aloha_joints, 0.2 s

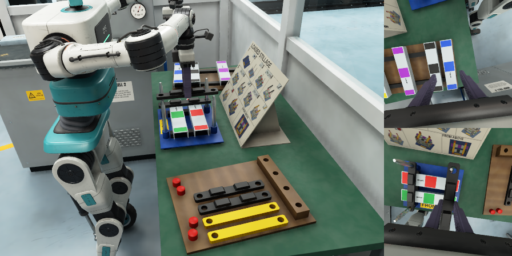R joints 102 25 -94 102 -79 89 70, 421 -68 1024, 0 0 -100, 12 -99 0, 29. L joints 96 84 -83 105 94 -102 -68, 380 460 1037, 0 0 -100, -100 -1 0, 68. Torso joints 400. Base. Camera 440 -1099 1539, -1 84 -55, 100 -2 -4
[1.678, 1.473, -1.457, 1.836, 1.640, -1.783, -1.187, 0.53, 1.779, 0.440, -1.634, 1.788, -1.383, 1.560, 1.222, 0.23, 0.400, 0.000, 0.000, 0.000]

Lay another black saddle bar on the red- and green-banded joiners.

[1.679, 1.473, -1.457, 1.836, 1.641, -1.783, -1.187, 0.53, 1.768, 0.427, -1.640, 1.776, -1.396, 1.547, 1.223, 0.00, 0.400, 0.000, 0.000, 0.000]
